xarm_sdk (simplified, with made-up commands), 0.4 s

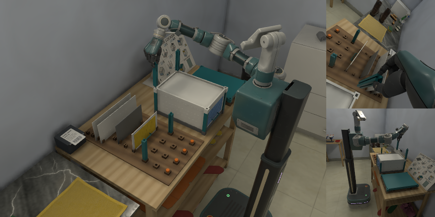R 621 48 1149, -1 0 -100, -10 100 1, 7, tips 15 31 124, 16 60 125, 6 45 62, -10 43 56, -22 42 51. Base. Camera -305 1093 2010, 49 -59 -64, -77 -64 0
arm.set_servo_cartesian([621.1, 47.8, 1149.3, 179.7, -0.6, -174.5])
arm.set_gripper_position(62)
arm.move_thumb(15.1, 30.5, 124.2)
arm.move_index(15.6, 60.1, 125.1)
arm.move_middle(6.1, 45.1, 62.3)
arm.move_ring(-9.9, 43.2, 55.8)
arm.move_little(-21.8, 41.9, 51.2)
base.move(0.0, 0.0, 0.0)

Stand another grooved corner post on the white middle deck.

arm.set_servo_cartesian([642.5, 22.4, 1134.1, 180.1, -0.5, -174.5])
arm.set_gripper_position(0)
arm.move_thumb(16.0, 44.2, 119.9)
arm.move_index(17.5, 46.8, 120.4)
arm.move_middle(6.0, 45.1, 62.2)
arm.move_ring(-10.0, 43.5, 55.6)
arm.move_little(-21.5, 41.9, 51.2)
